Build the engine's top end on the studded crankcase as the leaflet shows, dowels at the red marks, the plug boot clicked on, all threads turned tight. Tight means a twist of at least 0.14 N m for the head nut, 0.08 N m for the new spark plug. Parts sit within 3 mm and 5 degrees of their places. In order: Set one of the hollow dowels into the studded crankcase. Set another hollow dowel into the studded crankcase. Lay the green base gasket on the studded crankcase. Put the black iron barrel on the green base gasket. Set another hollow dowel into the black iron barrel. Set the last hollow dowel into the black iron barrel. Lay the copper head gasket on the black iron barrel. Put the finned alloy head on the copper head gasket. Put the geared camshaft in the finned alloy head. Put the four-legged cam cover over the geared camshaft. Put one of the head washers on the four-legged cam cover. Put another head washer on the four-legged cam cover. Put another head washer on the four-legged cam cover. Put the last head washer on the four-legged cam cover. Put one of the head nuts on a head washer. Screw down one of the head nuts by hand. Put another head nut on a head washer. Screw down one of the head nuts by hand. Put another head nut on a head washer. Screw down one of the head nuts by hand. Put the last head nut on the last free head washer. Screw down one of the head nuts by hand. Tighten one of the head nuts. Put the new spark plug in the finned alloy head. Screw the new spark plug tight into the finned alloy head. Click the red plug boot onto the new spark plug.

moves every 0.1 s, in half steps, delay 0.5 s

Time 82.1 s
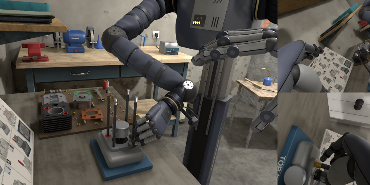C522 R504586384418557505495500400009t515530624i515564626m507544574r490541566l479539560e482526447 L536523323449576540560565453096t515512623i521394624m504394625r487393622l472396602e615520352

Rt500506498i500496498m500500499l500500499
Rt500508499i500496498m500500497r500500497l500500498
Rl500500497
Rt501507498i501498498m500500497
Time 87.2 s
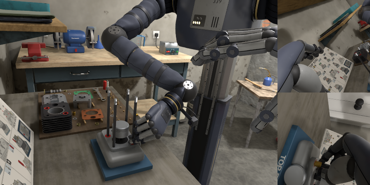C522 R503586384418557505495500400000t515536625i517555626m506543571r490540563l479539557e482525447 L536523323449576540560565453096t515512623i521394624m504394625r487393622l472396602e615520352

R503498497t501510496i501492497m500500497r500501498l500501498
R503504497t501511496m500500497r500501498l500501498
R503506497m500501498r500501498
R505508497t503511497
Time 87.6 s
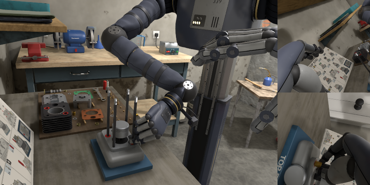C522 R503586384418557505495500400000t515536625i516554625m506544567r490541560l479540555e482525447 L535523323449576540560565453096t515512623i521394624m504394625r487393622l472396602e615520352

Rr499501499l500500499
Rt503508498i501495498
Rt501503499i500498499r500499500
Rt500499500i500501500r501499500l500500501
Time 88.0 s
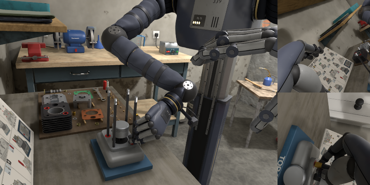C522 R503586384418557505495500400000t514535624i517552625m506544564r490542558l478541552e482525447 L535523323449576540560564453096t515512623i521394624m504394625r487393622l472396602e615520352

R503502499t501498500i500502500
Rt501498500i500503500
Rt501497500i499504500
Rt502496499i499509500m500498504r500499502l501498502
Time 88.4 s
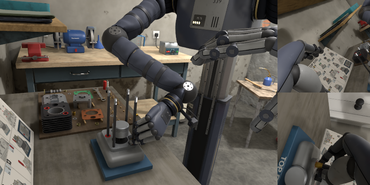C522 R503587384418557505495500400000t513535624i517553625m506545563r490543556l478542551e482526447 L535523323449576540560564453096t515512623i521394624m504394625r487393622l472396602e615520352

Rt502497500m500499504r500499506l500499503
Rt501500500i499505501m500499507r499499505l501498505
hold
Rm500501504r500500502l501499504
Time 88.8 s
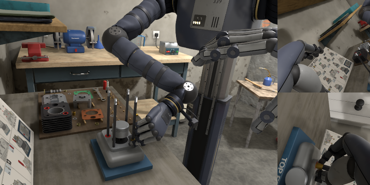C522 R504587383418557504495500400004t513531624i517555625m506545563r491542557l478542552e482526447 L536523323449576540560565453096t515512623i521394624m504394625r487393622l472396602e615520352

Rm500500502r500500502l500500502
Rm500500502r500500502l500500502
Rm500500502r500500502
Rm500500502r500500502
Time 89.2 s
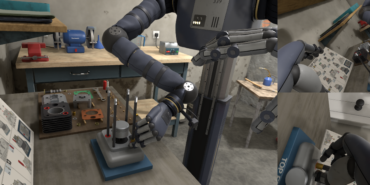C522 R504587384418557504495500400010t515529624i515564625m506544569r490541562l478540556e482526447 L536523323449576540560565453096t515512623i521394624m504394625r487393622l472396602e615520352

hold
R499496502
R501492504
hold
R499498502
Rt501504500i501495500
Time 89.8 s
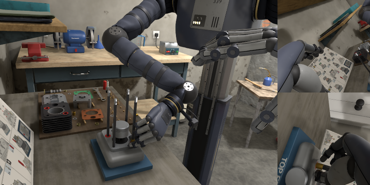C522 R504587384418557504495500400009t514529624i515563626m506544573r490541565l478539559e482526447 L536523323449576540560565453096t515512623i521394624m504394625r487393622l472396602e615520352

Ri501494500
Rt501504500i501494500
Rt500504500i501494500
Rt500504500i501494500
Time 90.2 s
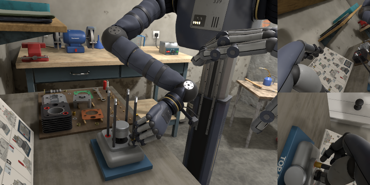C522 R504586384418557504495500400009t514529624i515563626m506544574r490541566l478539559e482526447 L536523323449576540560565453096t515512623i521394624m504394625r487393622l472396602e615520352

Rt499500500i501495500
Rt500504499i500495498m500500499r500500499
Rt501507498i501492497m500500497r500500497l501500497
Rt501508497i500494497
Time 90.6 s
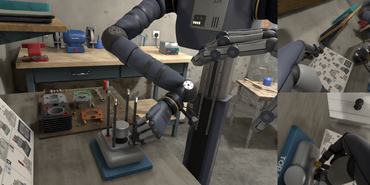C522 R504586384418557505495500400002t515533624i516557626m506544574r490541566l478539559e482526447 L536523323449576540560565453096t515512623i521394624m504394625r487393622l472396602e615520352

Rt501509497i501495497m500500497r500500497
Rt502510497i501495497m500500497r500500497l501500498
Ri501494496m500500497l501500498
Ri501493497m500500497r500500497l500500498
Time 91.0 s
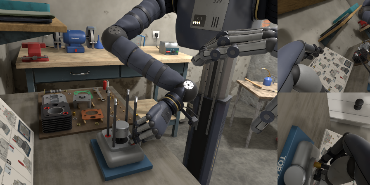C522 R504586384418557504495500400000t515533625i516554626m506544573r490541565l479539559e482526447 L536523323449576540560565453096t515512623i521394624m504394625r487393622l472396602e615520352

Ri501492497m500500497l500500498
R504494501t501508498m500500497r500501497l500500498
R503492503m500500497l500501498
R503496503
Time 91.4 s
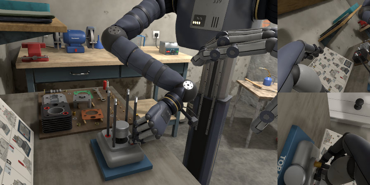C522 R503586384418557505495500400000t515535624i516553625m506544569r490540561l479539556e482526447 L536523323449576540560565453096t515512623i521394624m504394625r487393622l472396602e615520352

R504504501m500501498r499501498l500501499
R504508501
R504508501
R504506501m500500499r500501499l500501499
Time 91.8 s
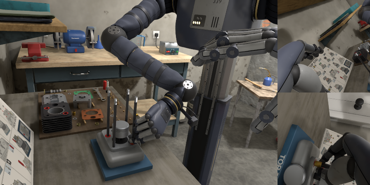C522 R503586384418557505495500400000t515536624i516554625m507544566r490541558l479539553e482526447 L535523323449576540560565453096t515512623i521394624m504394625r487393622l472396602e615520352

Rt501505499i501493498
Rt501502499i500498499
Rt501499500i500501500m500500501r500499500l500499501
Rt501498500i500502500
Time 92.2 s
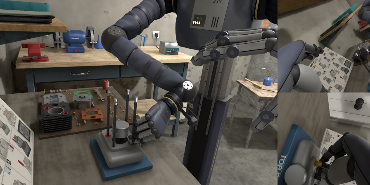C522 R503587385418557505495500400000t515537624i516554625m507545564r490542557l479540552e482526447 L535523323449576540560565453096t515512623i521394624m504394625r487393622l472396602e615520352

Rt501497500i500503500
Rt500496500i499503500
Rt500495500i499507499m500500502r500499502l501499502
Rt500497501i499508500m500497505r500499506l501499505
Ri500505500m500499504r500499505l501499505
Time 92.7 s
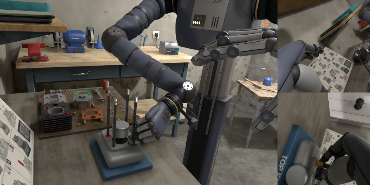C522 R503587385418557504495500400000t514536624i516555625m507545563r490542556l478541551e482526447 L536523323449576540560565453096t515512623i521394624m504394625r487393622l472396602e615520352

hold
Ri500499500m500500502r500500502l500500502
Rm500500502r500500502l500500502
Rr500500502
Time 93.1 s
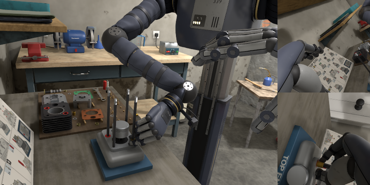C522 R504587385418557504495500400006t514531624i516559625m507545564r490541557l478540552e482526447 L536523323449576540560565453096t515512623i521394624m504394625r487393622l472396602e615520352

Rm500500502r500500502l501500502
Rr500500502
Rm499500502r500500502
R501496498m499500502
R499494496m500500502
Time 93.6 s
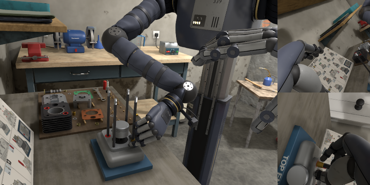C522 R504587385418557504495500400009t514530625i515564625m507543570r490540563l478539558e482526447 L536523323449576540560565453096t515512623i521394624m504394625r487393622l472396602e615520352

Rm500500502
R500498500m500501502
Rt501506499i500497500
Ri500496500
Rt500506500i500496500
Rt500499500i500496500
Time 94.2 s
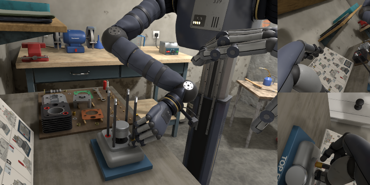C522 R504587384418557505495500400008t514530625i515564625m506543573r490540566l479539560e482526447 L536523323449576540560565453096t515512623i521394624m504394625r487393622l472396602e615520352

Ri500496500
Ri500496500
Ri500495500
Ri500495500
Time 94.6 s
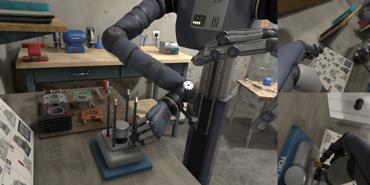C522 R504587384418557505495500400004t515534624i516561625m506544575r490540566l479539560e482526447 L536523323449576540560565453096t515512623i521394624m504394625r487393622l472396602e615520352

Ri501495500
Rt501505499i501496498m500500499l500500499
Rt501507498i501495497m500500497r500500497l500500498
Rt500505499i500497498l500500497
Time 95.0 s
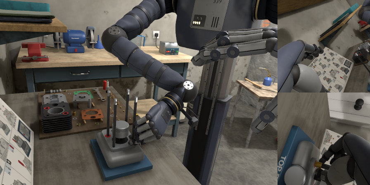C522 R504587384418557504495500400003t515533624i516556626m506544575r490540566l479539560e482526447 L536523323449576540560565453096t515512623i521394624m504394625r487393622l472396602e615520352

Rm500500497r500500497
Rm500500497r500501498l500501498
Ri501496499m500500497r500501498l500501498
Rt501503499r500501498
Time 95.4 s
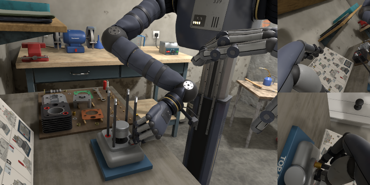C522 R503587384418557504495500400001t515533624i517553626m506544574r490540566l479539559e482526447 L536523323449576540560565453096t515512623i521394624m504394625r487393622l472396602e615520352

hold
hold
R504496501
R504494499
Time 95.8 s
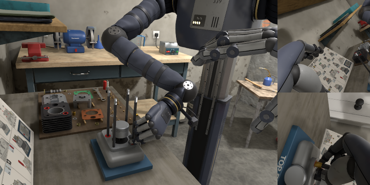C522 R503587384418557505495500400000t515534624i516554625m506544570r490541562l479540556e482526447 L536523323449576540560565453096t515512623i521394624m504394625r487393622l472396602e615520352

R504496499t501504499m500500499
R504502501t501505499i501494498r500500499l500500499
R504506501t501506499i501493498m500500498r500501498l500501498
R504508501t501507498i501492497m500500497
Rt501508498i501491497r500501498l501501498
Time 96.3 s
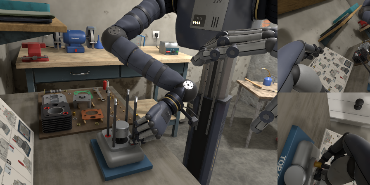C522 R503586384418557505495500400000t515534624i517554625m506544569r490541561l478540555e482526447 L535523323449576540560565453096t515512623i521394624m504394625r487393622l472396602e615520352

Rt502506498i501493497l500500499
Rt501502500i501498500m500500501r500499500
Rt500499500i500501500r500500501l500500501
Rt501497500i500502500r500500501l500500501
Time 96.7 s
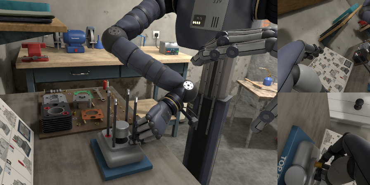C522 R504587384418557505495500400000t515534624i517554626m506544567r490542559l478541554e482526447 L535523323449576540560565453096t515512623i521394624m504394625r487393622l472396602e615520352

Rt501496500i500503500m500500501
Rt501496500i500504500
Rt500496500i499509499m500500502r500500502l500500502
Rt500499500i498509499m500501503
Rt501501500m500501504l501498503
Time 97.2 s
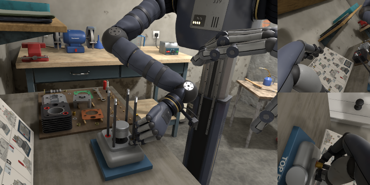C522 R504587384418557504495500400002t514533624i516555626m506544566r490542559l478541553e482526447 L536523323449576540560565453096t515512623i521394624m504394625r487393622l472396602e615520352

Ri500501500m500500502r500500502l501498503
R500500500i500499501m500500502l501499503
Rm500500502r499500502
Rr499500502l500500502
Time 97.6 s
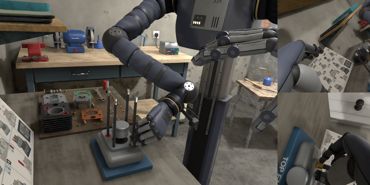C522 R504587384418557504495500400009t514528624i516561625m506544568r490542560l478541555e482527447 L536523323449576540560565453096t515512623i521394624m504394625r487393622l472396602e615520352

Ri500499500
Rm500499501r500500502
Rr500499501
Rm500499501
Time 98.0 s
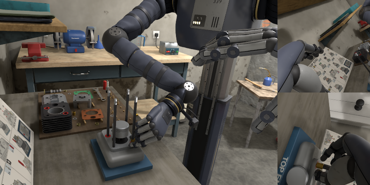C522 R504587384418557504495500400010t515530624i515565625m506545571r490542563l479539558e483527447 L536523323449576540560565453096t515512623i521394624m504394625r487393622l472396602e615520352

Rr500499501
Rm500500501
R502498501
R511486499
R523474501e509490486
R537466509499506497500e514492483
R547462523498512493500
R556468543500520487500
R556474555498526485500e524502484
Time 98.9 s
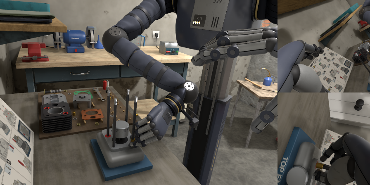C522 R504587384418557505495500400009t515530624i515564626m507544574r490540566l478539560e483527447 L536523323449576540560565453096t515512623i521394624m504394625r487393622l472396602e615520352

R545482550498524485500e525428441
R523488539497520491500e518402435
R513490533498520493500e518430457
R515492532499520491500e515452471
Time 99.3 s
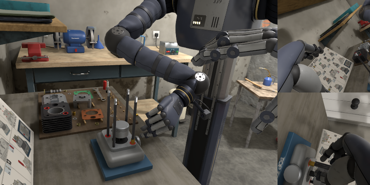C522 R513580388421561509489500401009t515530624i515564626m507544574r490540566l478539560e485526444 L536523323449576540560565453096t515512623i521394624m504394625r487393622l472396602e615520352

R512490535497522489500t500499500e511456478
R494490546493532481500e487464496
R473492554489546476500i500501500e457478518
R444496552485552474500e432478535
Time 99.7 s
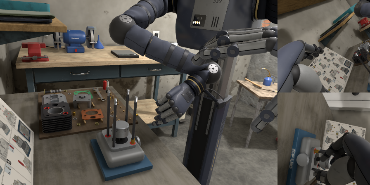C522 R521577397429568518475499403009t515530624i515564626m507544574r490540566l478539560e490516435 L536523323449576540560565453096t515512623i521394624m504394625r487393622l472396602e615520352

R422500547482554476500e417474552
R410504541480554477500e408486572
R403508537477552478500e405492590
R397510535476550482500e416472587
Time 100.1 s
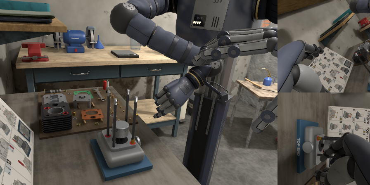C522 R523575408443577529453499412010t515529624i515564626m507544574r490540566l478539560e491507432 L536523323449576540560565453096t515512623i521394624m504394625r487393622l472396602e615520352

R396510532475550486500t500499500e426468590
R396510530474550488500
R398508533471552491500
R401508536471552493500
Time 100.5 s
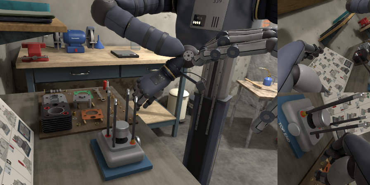C522 R507576418472590534422500437010t515529624i515565626m507544574r490540566l478539560e474503443 L536523323449576540560565453096t515512623i521394624m504394625r487393622l472396602e615520352

R406508540470552497500i500501500e466498601
R414506540468552501500e476496591
R422506541468552502500e485500581
R431504541469552505500e491506575
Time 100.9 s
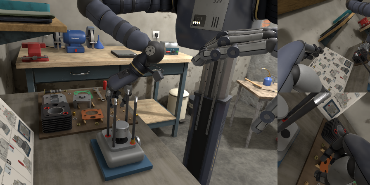C522 R485578424493597522404500471011t515528624i515565626m507544574r490540566l478539560e457498464 L536523323449576540560565453096t515512623i521394624m504394625r487393622l472396602e615520352

R437502541470552509500t500499500
R446504540471552512500
R453508536472552514500
R464512527479546514500
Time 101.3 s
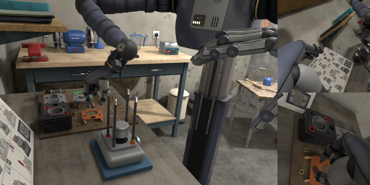C522 R468580431500600503400500505011t515528624i515565626m507544574r490540566l478539560e449498486 L535523323449576540560565453096t515512623i521394624m504394625r487393622l472396602e615520352

R477514514483538514500e508540513
R484518505483534514500e523582526
R486530504485534514500e540614532
R490542505487532515500e549614524
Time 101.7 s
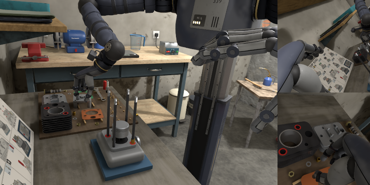C522 R452581440489597479412500548012t515527624i515565626m507544574r490540566l478539560e448500501 L536523323449576540560565453096t515512623i521394624m504394625r487393622l472396602e615520352

R497542503493520510500e541580511
R499536502498508506500e524544503
R501522498499502502500e511518499
hold
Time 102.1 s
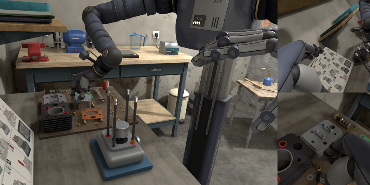C522 R446584442472592472430500571013t515527624i515565626m507544574r490540566l478539560e451511506 L536523323449576540560565453096t515512623i521394624m504394625r487393622l472396602e615520352

hold
hold
R498508506
R496516507
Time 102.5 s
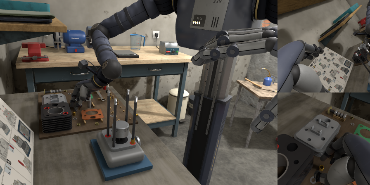C522 R445593443463588472440500580013t515527624i515565626m507544574r490540566l478539560e459528509 L536523323449576540560565453096t515512623i521394624m504394625r487393622l472396602e615520352

R495522509
R495522509
R496520507
R496514505
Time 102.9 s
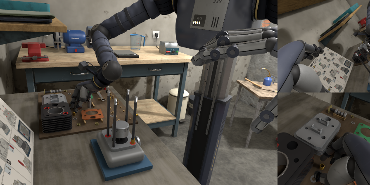C522 R445593443463588472440500580013t515527624i515565626m507544574r490540566l478539560e459529509 L536523323449576540560565453096t515512623i521394624m504394625r487393622l472396602e615520352

R499508502e506508506
hold
hold
hold
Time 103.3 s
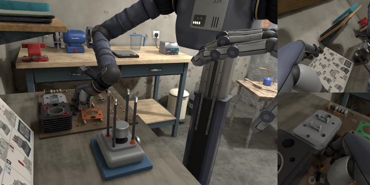C522 R444597445463588472440500580013t515527624i515565626m507544574r490540566l478539560e460530510 L536523323449576540560565453096t515512623i521394624m504394625r487393622l472396602e615520352

R500500500t500505500i500494500
hold
Ri501494500
Rt500504500i501493500
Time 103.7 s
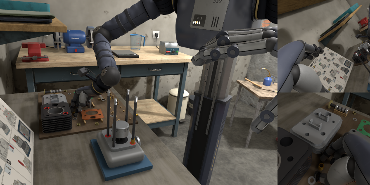C522 R444599445463588472440500580012t515527624i515565626m507544574r490540566l478539560e461531511 L536523323449576540560565453096t515512623i521394624m504394625r487393622l472396602e615520352

Rt500504500i501494500
Ri500493499
Rt500502499i500496498
Rt500506498i501492497m500500498r500500499l501500499
Rt501509497i502491497m500500497r500500497l501500497
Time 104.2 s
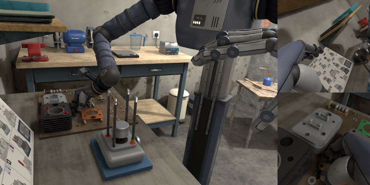C522 R444599445463588472440500580005t515532624i516560626m507544574r490540566l478539560e461531511 L536523323449576540560565453096t515512623i521394624m504394625r487393622l472396602e615520352

Rt501510497m500500497
Rm500500497r500500497l501500497
Ri501491497m500500497r500500497l501500497
Ri501490496m500500497
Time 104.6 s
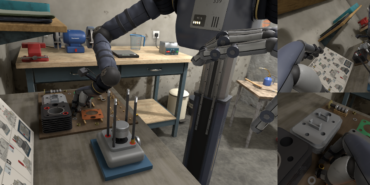C522 R444599445463588472440500580002t515533624i516555626m506544574r490540566l478539560e461531511 L536523323449576540560565453096t515512623i521394624m504394625r487393622l472396602e615520352

Rm500500497r500500497l500500498
Rt501510497m500500497r500501497l500500498
R502490501500498500500m500500497l500501498
R504472499e502500513
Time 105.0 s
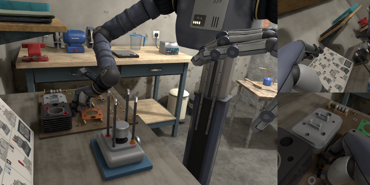C522 R444599445463588472440500580000t515534624i517555626m507544570r490540562l479539556e461531511 L536523323449576540560565453096t515512623i521394624m504394625r487393622l472396602e615520352

R511454497500488500500m500500497r500501498l500501499e500496521
R526442496500474500500e492482527
R538432485500462500500e485470522
R547426469500450500500m500501499r500501499l500501499e483466516
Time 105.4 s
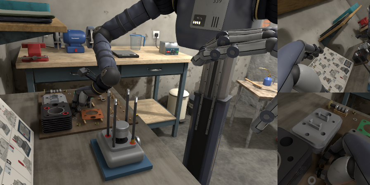C522 R444599445463588472440500580000t515534624i516554625m507544567r490540559l479539554e461531511 L536523323449576540560565453096t515512623i521394624m504394625r487393622l472396602e615520352

R549426450500444500500e482466505
R544428438500442500500
R540432431500444500500
R540436427498444499500
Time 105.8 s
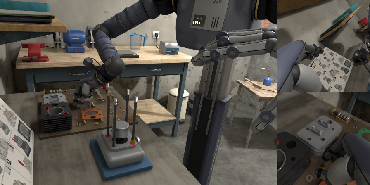C522 R448588444467588467429500571000t515534624i516554625m507544564r490542557l478540552e461529515 L536523323449576540560565453096t515512623i521394624m504394625r487393622l472396602e615520352

R542438425498444499500
R544440426500444500500e484472472
R544442428500448500500e485472468
R539448435498454499500e489476469
